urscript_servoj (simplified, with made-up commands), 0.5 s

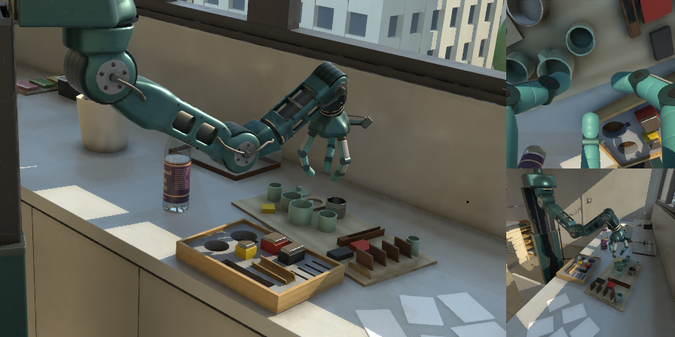R joints -13 52 73 24 -92 149, 632 178 1036, -1 0 -100, -61 -79 1, 45, tips 0 -31 152, 27 15 152, -27 16 152. Torso joints 696. Base. Camera -145 -1353 1663, 34 87 -35, 94 -34 7
servoj([-0.2345, 0.9061, 1.2719, 0.4184, -1.6090, 2.5997])
rq_move(177)
set_thumb([0.000, -0.031, 0.152])
set_index([0.027, 0.015, 0.152])
set_middle([-0.027, 0.016, 0.152])
set_torso([0.696])
set_base([0.000, 0.000, 0.0000])

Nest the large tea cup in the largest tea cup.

servoj([-0.2421, 1.0078, 1.0643, 0.4401, -1.5177, 2.5258])
set_thumb([0.000, -0.030, 0.152])
set_index([0.027, 0.016, 0.152])
